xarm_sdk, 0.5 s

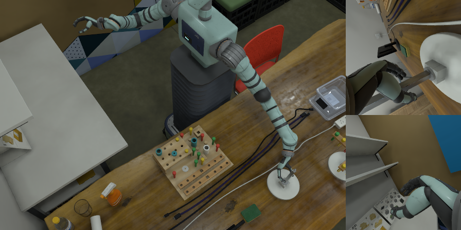R 524 -427 540, 97 -4 -22, -1 -99 15, 42, tips 13 12 104, 18 67 105, 3 67 105. L 45 806 113, 10 85 -52, -99 12 1, 46, tips 13 -10 105, 18 -68 105, 4 -69 106. Base. Camera 849 931 1809, -28 -41 -87, -80 60 -3
right.set_servo_cartesian([524.3, -427.2, 539.8, 145.8, -74.2, 32.9])
right.set_gripper_position(444)
right.move_thumb(12.8, 12.1, 104.3)
right.move_index(17.5, 66.5, 105.1)
right.move_middle(3.5, 67.2, 104.8)
left.set_servo_cartesian([44.8, 806.5, 113.4, 178.5, 58.5, -98.5])
left.set_gripper_position(484)
left.move_thumb(12.9, -10.2, 104.9)
left.move_index(17.5, -68.4, 105.3)
left.move_middle(3.9, -69.0, 105.6)
base.move(0.0, 0.0, 0.0)

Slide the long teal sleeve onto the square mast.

right.set_servo_cartesian([523.7, -427.8, 539.8, 145.8, -74.2, 32.9])
right.set_gripper_position(447)
right.move_index(17.5, 66.3, 105.0)
right.move_middle(3.4, 67.0, 104.7)
left.set_servo_cartesian([62.7, 736.5, 132.1, 181.3, 50.2, -91.0])
left.set_gripper_position(482)
left.move_thumb(13.0, -10.3, 105.0)
left.move_index(17.3, -68.2, 105.4)
left.move_middle(4.0, -69.0, 105.6)
base.move(0.0, -0.2, 0.0)
